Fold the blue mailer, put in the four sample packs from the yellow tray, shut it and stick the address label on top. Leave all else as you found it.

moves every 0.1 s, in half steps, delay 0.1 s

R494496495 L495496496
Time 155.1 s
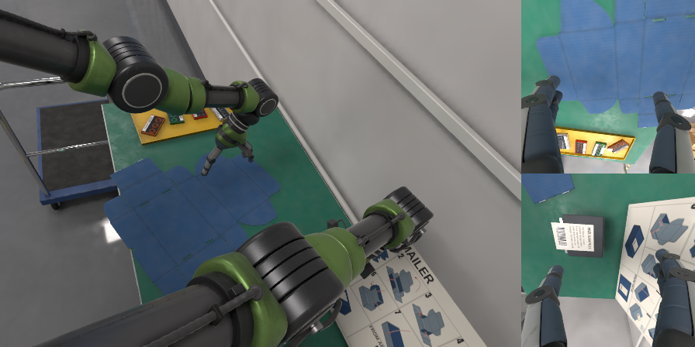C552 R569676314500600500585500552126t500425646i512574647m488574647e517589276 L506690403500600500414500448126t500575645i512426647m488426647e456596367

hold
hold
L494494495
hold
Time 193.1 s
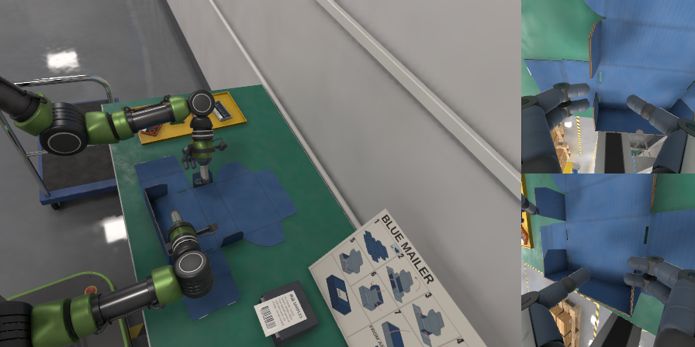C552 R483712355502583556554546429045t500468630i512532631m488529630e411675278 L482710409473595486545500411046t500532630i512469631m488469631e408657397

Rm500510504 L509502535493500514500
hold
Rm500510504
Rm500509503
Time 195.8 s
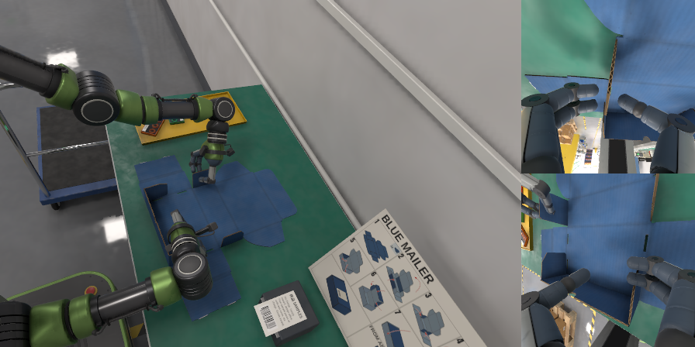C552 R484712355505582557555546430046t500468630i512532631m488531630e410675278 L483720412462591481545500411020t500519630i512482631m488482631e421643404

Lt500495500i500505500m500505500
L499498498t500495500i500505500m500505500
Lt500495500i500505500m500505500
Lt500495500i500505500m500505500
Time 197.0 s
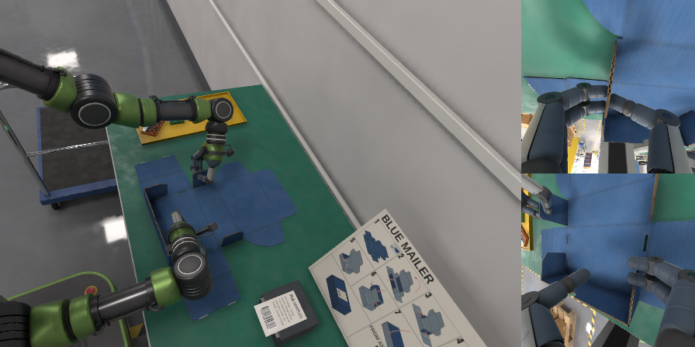C552 R484712355505582557555546430046t500468630i512532631m488531631e410675278 L483721411467593484545500411000t500507628i512493629m488492629e416648402

L470506484521500457500t500487491i500511494
L465506480525500452500
R494508499 L462508480526500449500
Rm500505502 L461512478527500450500
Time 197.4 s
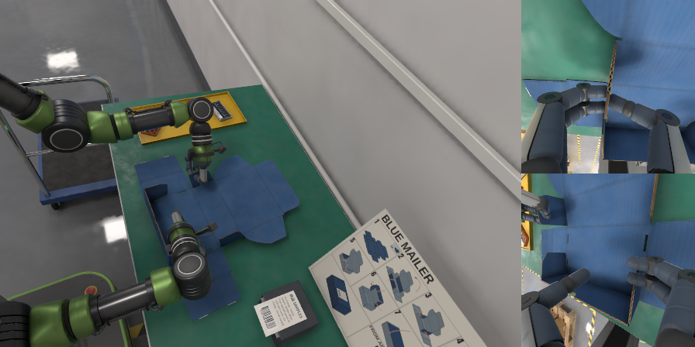C552 R484712355505582557555546430046t500468630i512532631m488531631e410675278 L480720410492600496545500411000t500506627i512493629m488492629e397664393

L459514479527500450500
L461514478526500449500
L462516480526500449500
L465516480526500449500
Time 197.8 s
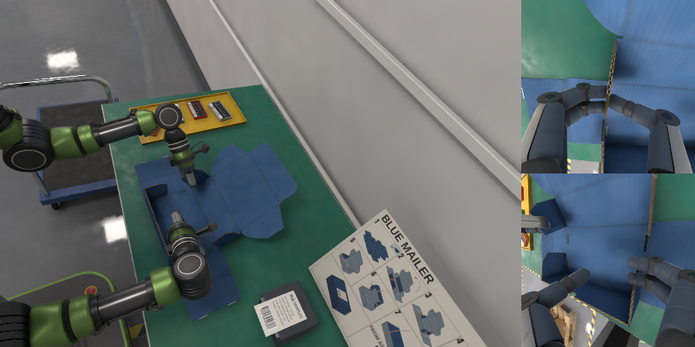C552 R483712355505582558555546430046t500468630i512532631m488531631e411675278 L475721407524596512545500411000t500506627i512493629m488492629e377672384

L466518482526500449500
L466522482524500450500
L463526481521500459500
L462534480516500470500
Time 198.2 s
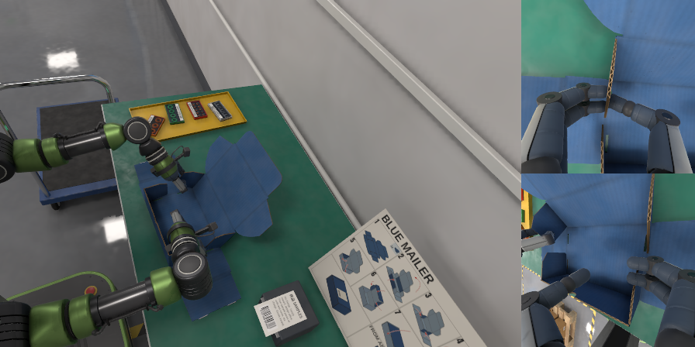C552 R483712355505582557555546430046t500468630i512532631m488531631e411675278 L471723405548584524545500411000t500507628i512493629m488492630e358675376

L463540481
Rm500504502 L467544484504500492500
R500510500498500508500 L475538488m500512492
R504512502496500515500 L483526490
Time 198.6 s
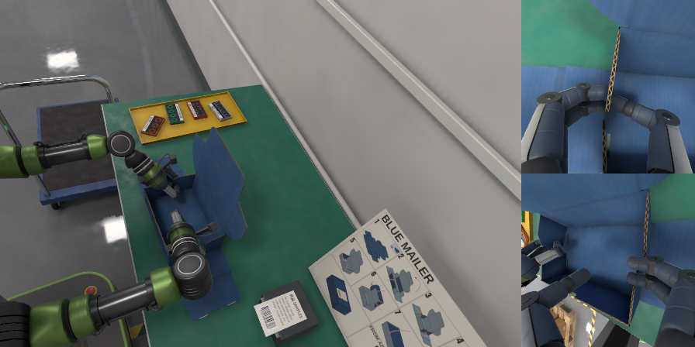C552 R484712355504582557555546430046t500468630i512532631m488531631e411675278 L467728404553581527545501411000t500506628i512493629m488492631e350675372

R504512502492500517500
R499510498494500516500m500505502 L494508495498500501500
R493506497492500517500
R489504495491500523500 Lt500487491i500511495m500513490
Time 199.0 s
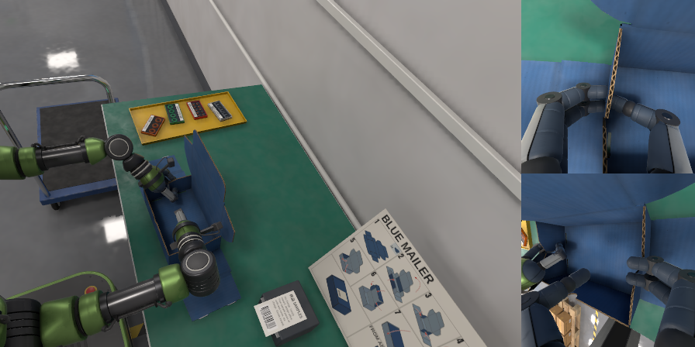C552 R484713355497584554551548428046t500468630i512531631m488530630e415675280 L467729403553580527546500411000t500507628i512493629m488492631e349675372

R491510497485502532500
R494514499481502540500m500506502 L495506496
R494518502483502536500
R490516507
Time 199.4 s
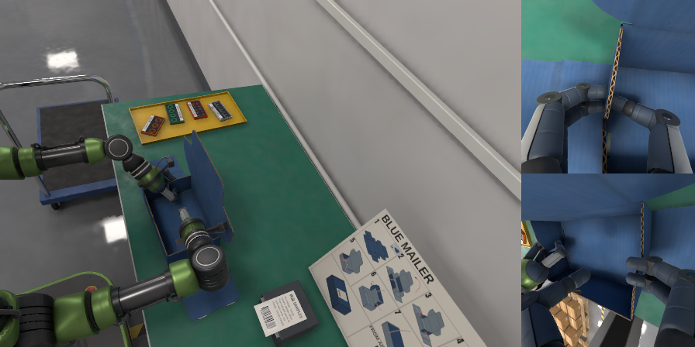C552 R484713355481587545541549423044t500468630i512528629m488530630e422673283 L466729403553580527546500411000t500506627i512493629m488492631e349675372

R487516509
R483516511i500504502m500507503
Ri500505502
R488516503i500506502
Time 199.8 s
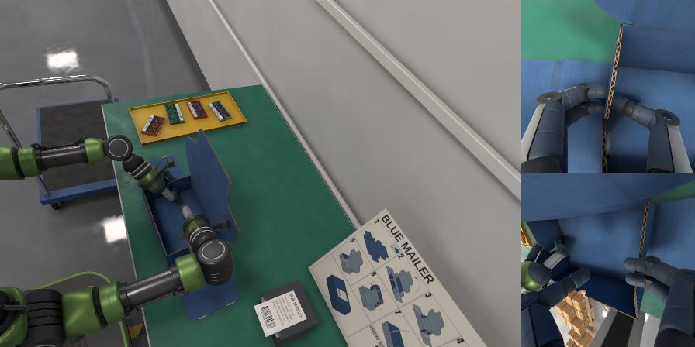C552 R483713357480587545540549423043t500468630i512528629m488530630e423673284 L466729403553580527546500411000t500506627i512493629m488492631e349675372

Ri500506503m500508503
Ri500507503 Li500510496m500514489
Ri500507503
Ri500508504m500509504
Ri500509504 Lt500492495i500506498m500509494
L496502498t500499499i500501500m500502499
Ri500509504 L496500498t500501500i500499500m500499500
Ri500509503m500509503 L496496498t500502500i500498500m500498500
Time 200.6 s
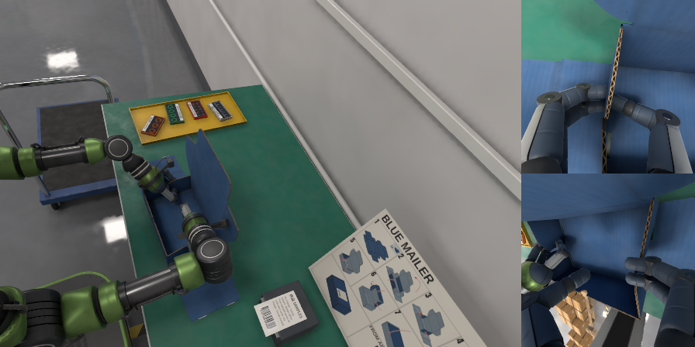C552 R483713357480587544540549422044t500468630i512529630m488530631e423673284 L466729403553581527545500411000t500508628i512492630m488491632e349675372

Ri500509503m500510503 L496476498496502505500t500503500i500496500m500496500
Ri500510503 L491432497487504516500t500506500i500494500m500493499
L482396502477506527500t500516501i500485501m500486499
L468390517470506535500t500519501i500483501m500481499
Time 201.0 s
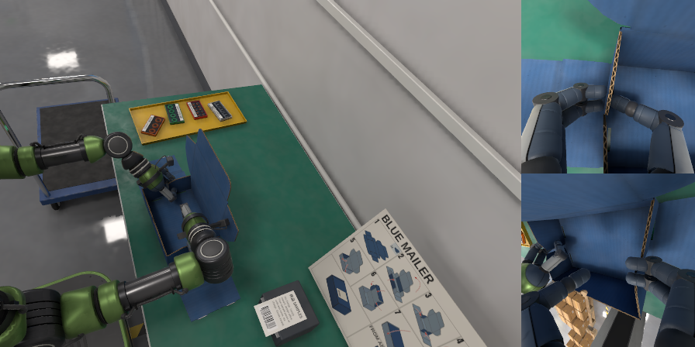C552 R483713357480587544540549422045t500468630i512531630m488531631e423673284 L465721402548585521544498410013t500515628i512485630m488484631e351675373

L452410543468506539500t500517501i500484501
L435444568468504541500i500490500
L426478591468504541500m500497500
Rm500510503 L426514605469502540500
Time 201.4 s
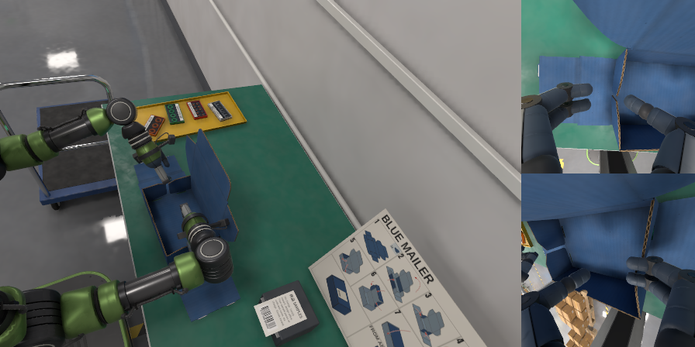C552 R483713357480587544540548422045t500468630i512531630m488531631e423673284 L457711409532595506542492410044t500531629i512470631m488469631e361675378

L435544611473502538500
R493518497502498506500 L450572611479502536500
L463578595484502530500
L478556563
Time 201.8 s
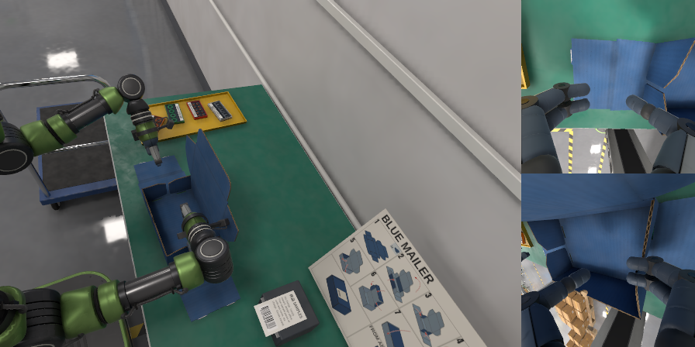C552 R483713357479587544540548422046t500468630i512531631m488532631e423673284 L446720428510599490543487411046t500532629i512469631m488469631e371673389

hold
Rm500508503 L497508509
hold
hold
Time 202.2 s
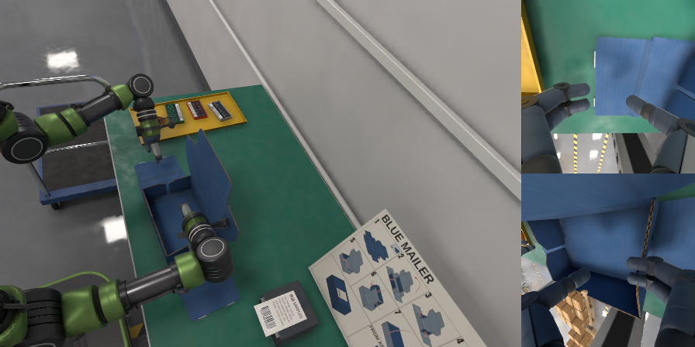C552 R483713357479587544540548422046t500468630i512531631m488532631e423673284 L445723432506599489544488411046t500532629i512469631m488469631e373672392

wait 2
Rm500507504
hold
L502500499
Ri500508504
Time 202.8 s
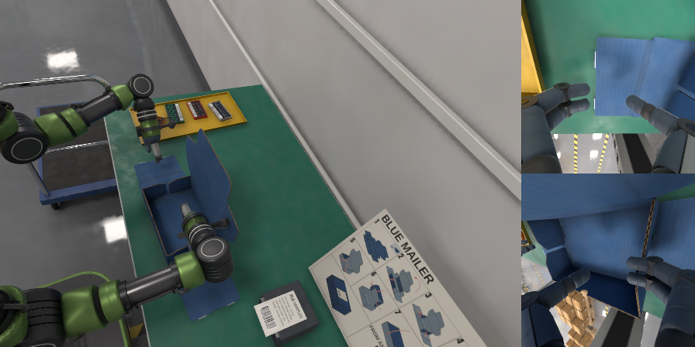C552 R483713357479587544540548422046t500468630i512531631m488531631e423673284 L445724432506599489544488411046t500532629i512469631m488469631e373672392

Rm500508503
hold
Rm500508502
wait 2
R493518497i500509503 L498532497500498500500
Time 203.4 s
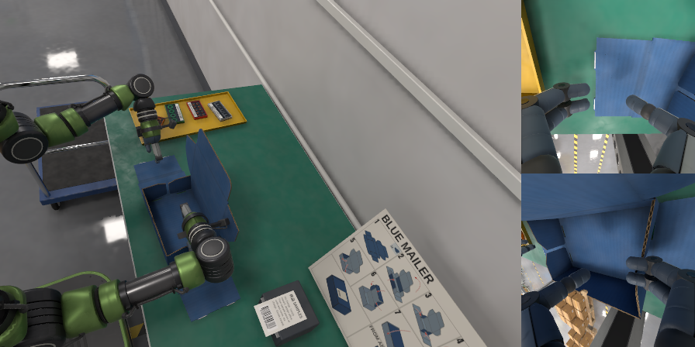C552 R483713357479587544540548422045t500468630i512530631m488531631e423673284 L445724432506599489544488411046t500532629i512469631m488469631e374672392

L497560495500496500500
L496564493
L500544493
L504520488
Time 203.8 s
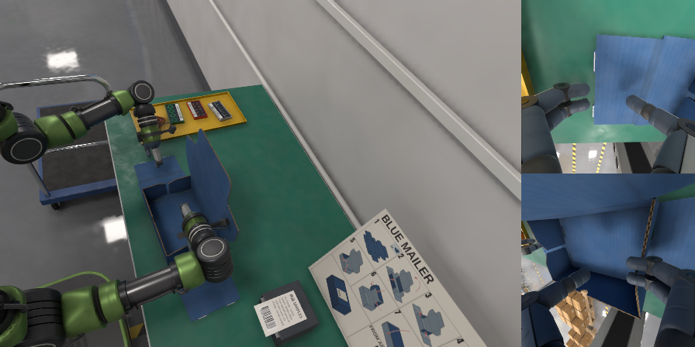C552 R483713357479587544540548422046t500468630i512531631m488531631e423673284 L445731431506599489545487412046t500532629i512469631m488469631e373672392

Rm500507502 L509508484499498498500
L507500486486496493500
L506496491471492486500
Ri500508502 L502490499461490478500
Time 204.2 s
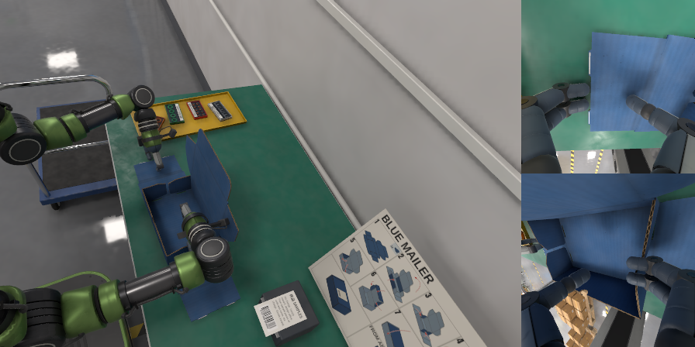C552 R483713357479587544540549422046t500468630i512531631m488531631e423673284 L446732430508599486546484413046t500532629i512469630m488468630e373672392

L499488503456488474500
L499484506455486473500
L499480506454484471500
L499476506457482471500m500502501
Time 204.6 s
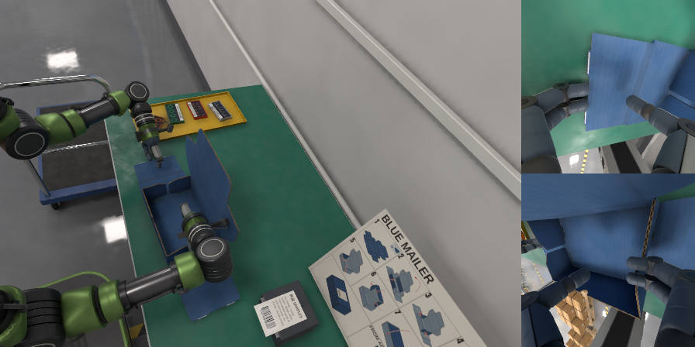C552 R483713357479587544540548422046t500468630i512531631m488531631e423673284 L446729430524590463548456424047t500532629i512469630m488467631e373671397

Rm500507502 L499476503462482473500
L498474501472482480500m500504500
L499472496485484488500m500505499
L503462486m500507499
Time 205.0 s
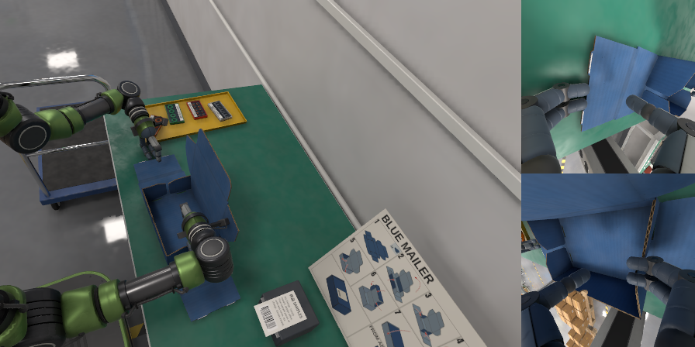C552 R483713358479587544540548422046t500468630i512531631m488531631e423673284 L446726431537579452548439437048t500532629i512469630m488465632e371671399

L508454476
L514448464m500508499
L518452459
L517466464m500508499
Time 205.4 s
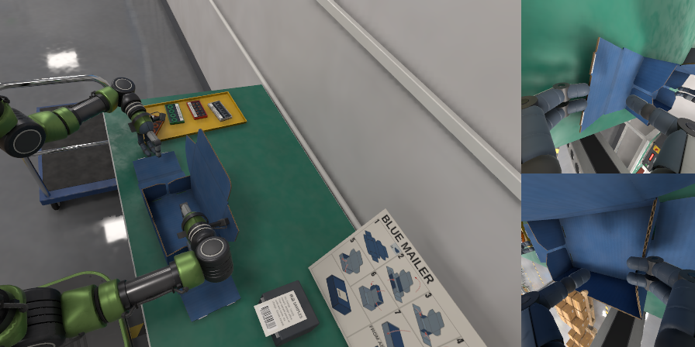C552 R483713358479587544540548422046t500468630i512531631m488531631e423673284 L447717428539579452549438439047t500532629i512469630m488467630e369672395

Ri500507503 Lm500507500
Lm500505501
Lm500502502
Lm500500503
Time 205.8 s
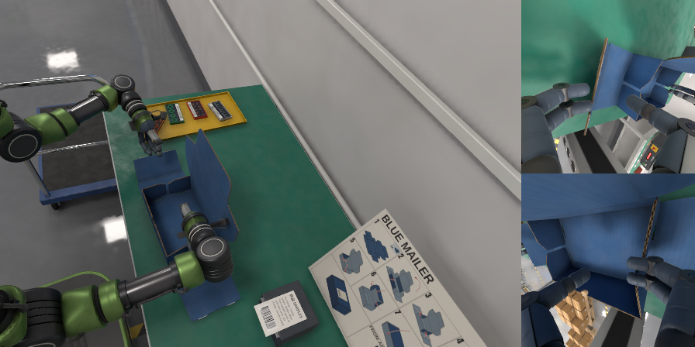C552 R483713358479588544541548422046t500468630i512531631m488531631e423673284 L449715426539578452550438439043t500532629i512469630m488474628e369672393

Lm500498504
Lm500497504
Rm500506502 L500496500m500496505
Ri500507503 L495488511499500498500m500495505
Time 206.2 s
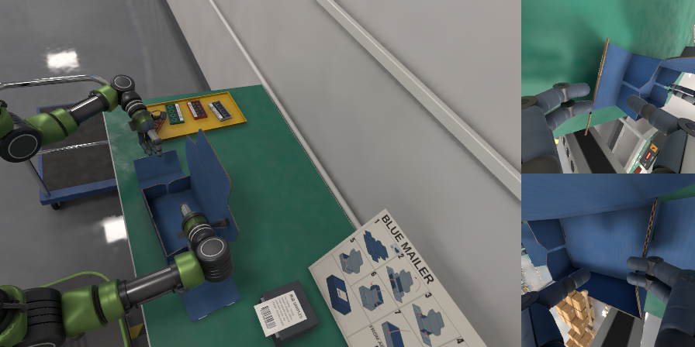C552 R483713358479588544541548422046t500468630i512531631m488531631e423673284 L448715426539578452550438439043t500532629i512469630m488474629e369672393

L488496525m500494505
L480520538m500496503
L479550541500502500500m500499499
L484578530500506500500m500500497
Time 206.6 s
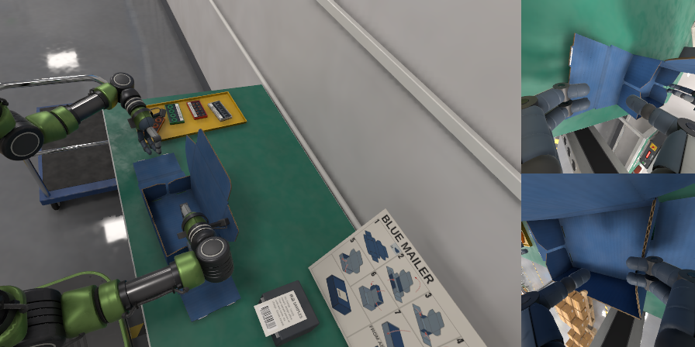C552 R483713357479588544541548422046t500468630i512531631m488531630e423673284 L446717431540578451549437440046t500532629i512469630m488468633e370672397

L499576503m500501497
L518554466
L528510445
L528464445
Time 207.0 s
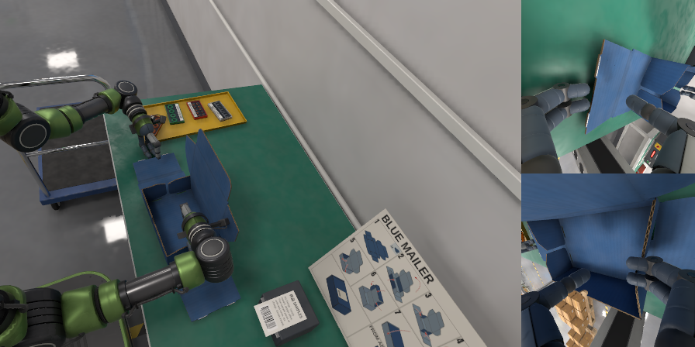C552 R483713357479587544540548422046t500468630i512531631m488531630e423673284 L447726429538578450547437438046t500532629i512469630m488469630e372671398

L523432453500502500500
L522414458
L523414453
L528422442
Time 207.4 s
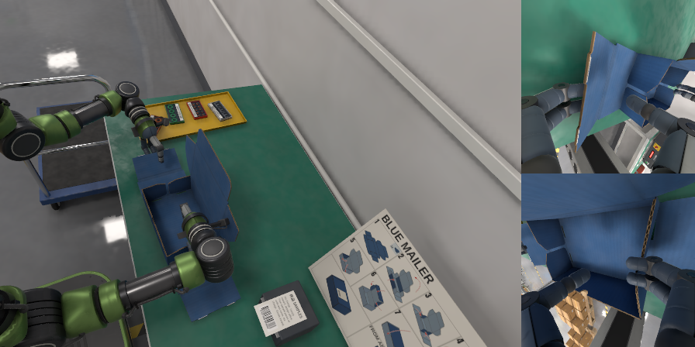C552 R483713357479587544540548422045t500468630i512530631m488531630e423673284 L451715422538578450547437438046t500532629i512469630m488468631e370672392

L533434432499504498500
L537450422499508498500m500502500
Ri500509503 L541462414499514498500
L541470411500516500500
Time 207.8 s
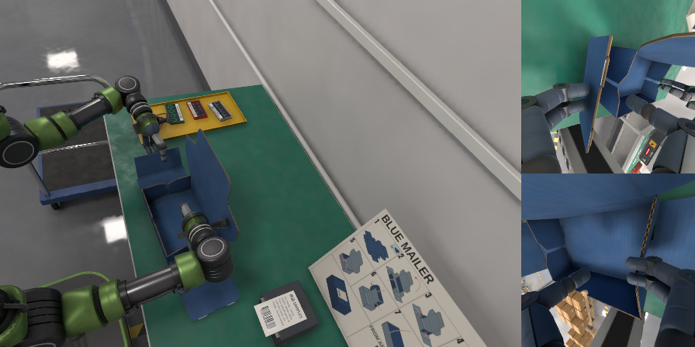C552 R483713357479587544540548422045t500468630i512530631m488531630e423673284 L457706410536578449545437436046t500532629i512469630m488468630e369673388

L542476409500516500500m500503500
L542480409498514501500
Rm500505503 L535486423497512499500
L522492451m500501501
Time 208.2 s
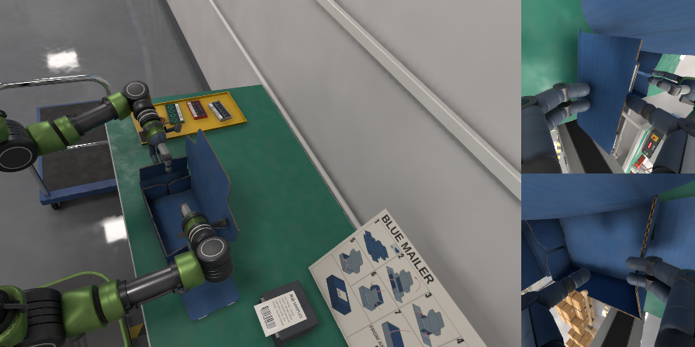C552 R483713357479588544541548422045t500468630i512530631m488531630e423673284 L462702398532578446540438433045t500532629i512469630m488470630e370673386

L501494497501500497500
Ri500510504 L475494548502494496500
Rm500507503 L456494588501490494500
L444494610503488493500
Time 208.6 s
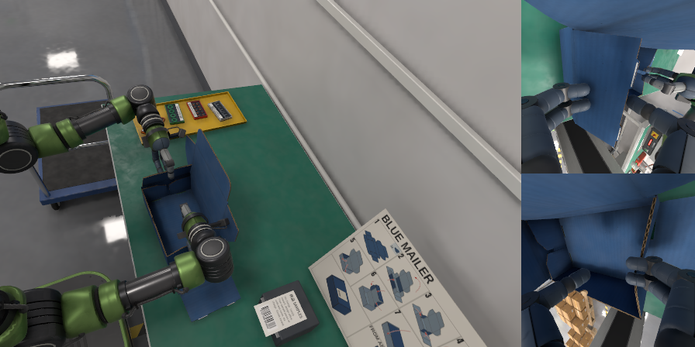C552 R483713357479588544540548422045t500468630i512530631m488530631e423673284 L461701400533578447539437433045t500532629i512469630m488470631e370673386

Ri500510503 L440494618503486493500m500500499
L438496619504484492500
L438498619503484491500m500499499
Rm500508503 L438498619505484489500m500499500
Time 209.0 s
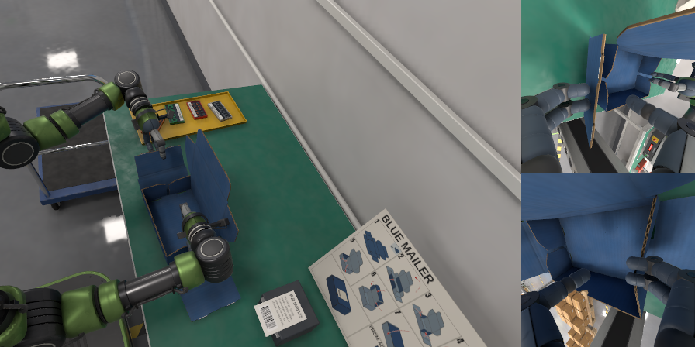C552 R483713357479587544540548422045t500468630i512531631m488530631e423673284 L453700417540577450541436435045t500532629i512469630m488470630e368673390

L449498600504486492500
L468498563
L485500527
hold
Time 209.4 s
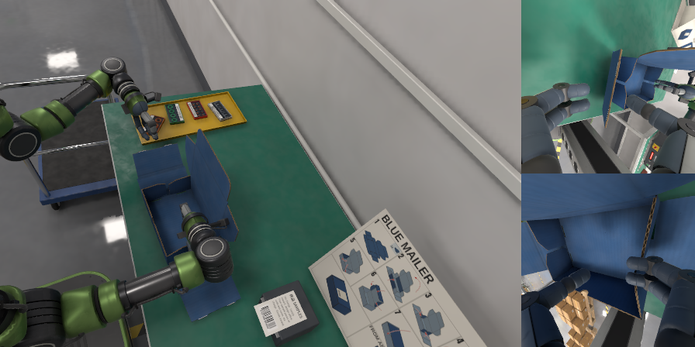C552 R483713357479587544540548422045t500468630i512531631m488530631e423673284 L445700432547576454543435437046t500532629i512469630m488469630e368672394

Rm500509502
Ri500509503
hold
hold
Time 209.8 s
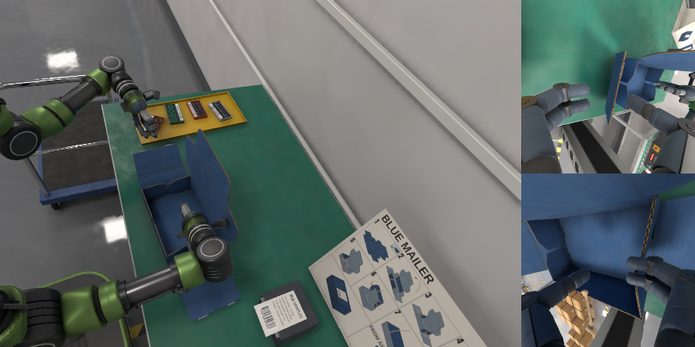C552 R483713357479587544540548422046t500468630i512531631m488531630e423673284 L445700432547576455543436437046t500532629i512469630m488469630e368672395

L499536503502498492500
Ri500508503 L499570506503498483500
Ri500508502 L505596494503498476500
L513590477503502472500
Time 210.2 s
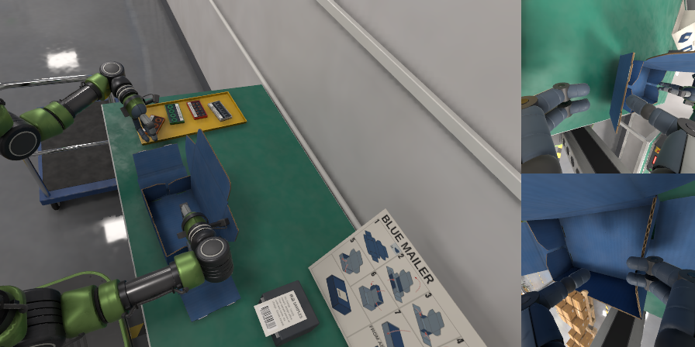C552 R483713357479587544540548422046t500468630i512531631m488531630e423673284 L446709433552573456539433437046t500532629i512469630m488469630e367672394

L526562446506508467500
L537530422511514463500
L543504406517516462500
Rm500508503 L547490398520516465500
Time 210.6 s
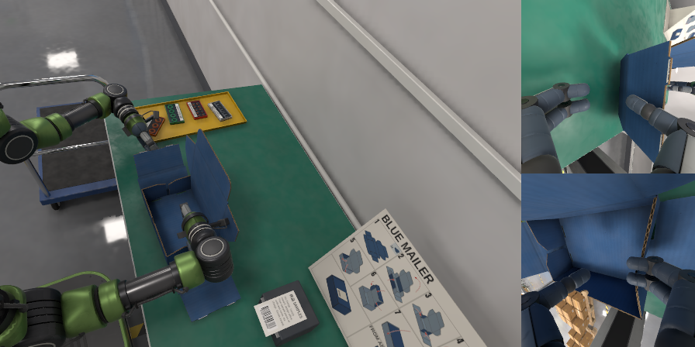C552 R483713357479588544540548422046t500468630i512531631m488531630e423673284 L452716421564563456519431430046t500532629i512469630m488469630e366673390

L548486393519516470500
L547486395517516479500
L542490409516514484500
L533494424512512489500t500501500
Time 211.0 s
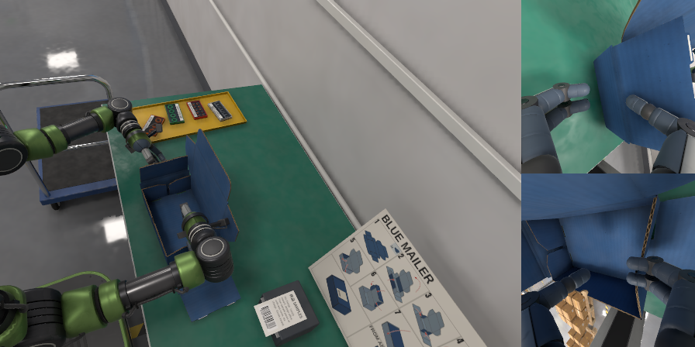C552 R483713357479588544540548422046t500468630i512531631m488531630e423673284 L459714407568559456506436423045t500531629i512469630m488469630e363675382

Ri500508503 L527496436512512492500
L522496444508510494500
L519500456508508497500t500505502
Lt500505503
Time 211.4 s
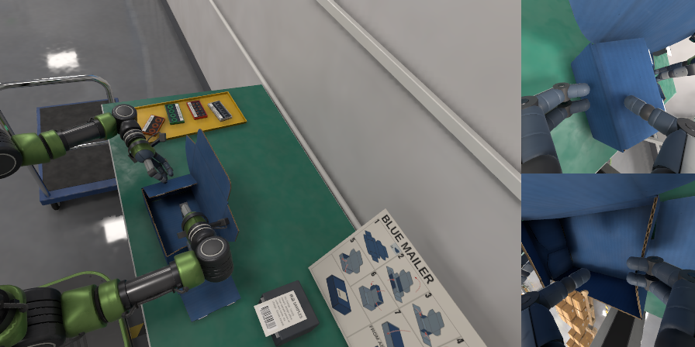C552 R483713358479588544540548422046t500468630i512531631m488531630e423673284 L463713397567559455499440420045t500531628i512469630m488469630e362675380

Rm500508504
hold
hold
Ri500507503
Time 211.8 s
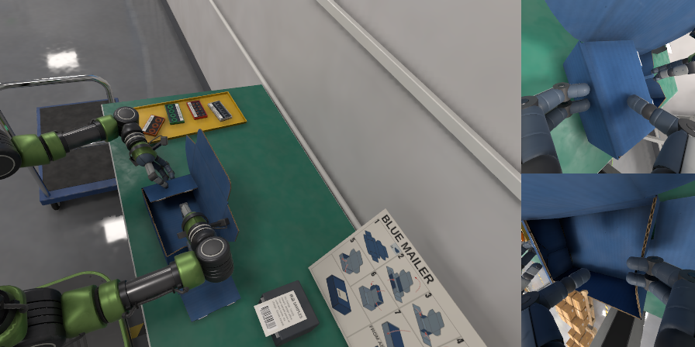C552 R483713357479588544540548422045t500468630i512531631m488530631e423673284 L463713397567559455498441419047t500534630i512469630m488469630e362675380

L501504497
Rm500509503 L501514497506496501500
L502526496511492502500t500500501
L504534495517488503500t500499500
L505540497519488504500t500498500
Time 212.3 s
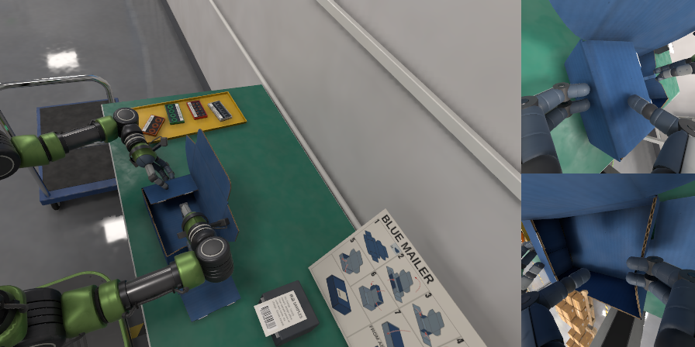C552 R483713357479588544540548422045t500468630i512531631m488530631e423673284 L463715396568561458501443418048t500535631i512469630m488469630e361675379

L505540497522486507500
L505540497523484509500t500497499
L507540496525480512500
Rm500510503 L507538496527478515500
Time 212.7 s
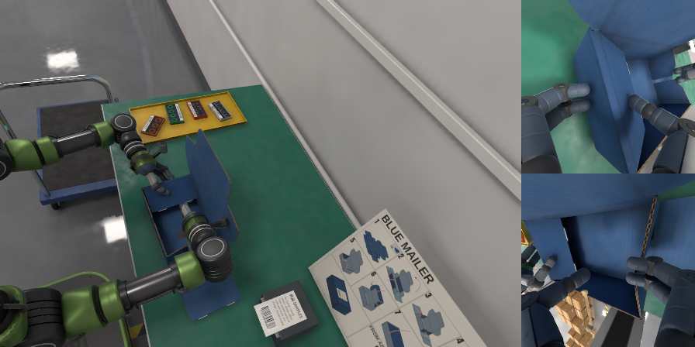C552 R483713357479588544540548422045t500468630i512531631m488530631e423673284 L464723396568568473511455411047t500533630i512469630m488469630e357675376

L507528496526478521500
L508518497524478525500t500498500
L506508498517484518500
Ri500507504
